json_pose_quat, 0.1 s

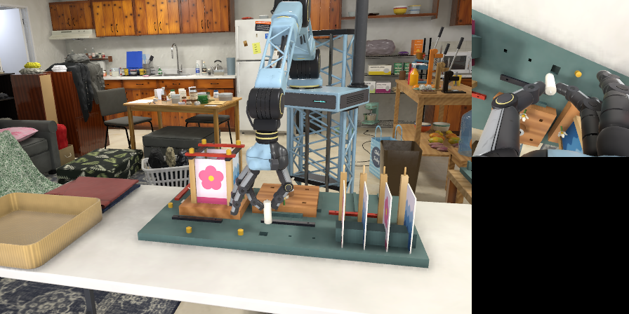R 823 363 115, 0 0 -100, 72 -69 0, 16, tips 0 -20 175, 30 95 176, 0 19 177, -30 94 176. Base. Camera 1642 988 542, -71 -64 -27, -66 75 -3
{"arm": {"position": [0.823, 0.363, 0.115], "rotation": [0.000, 0.919, 0.393, 0.001], "gripper": 0.016, "thumb": [0.000, -0.020, 0.175], "index": [0.030, 0.095, 0.176], "middle": [0.000, 0.019, 0.177], "ring": [-0.030, 0.094, 0.176]}, "base": [0.000, 0.000, 0.000]}

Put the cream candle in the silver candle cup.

{"arm": {"position": [0.789, 0.366, 0.131], "rotation": [0.004, 0.917, 0.400, 0.004], "gripper": 0.001, "thumb": [0.000, -0.010, 0.172], "index": [0.030, 0.095, 0.177], "middle": [0.000, 0.002, 0.171]}}
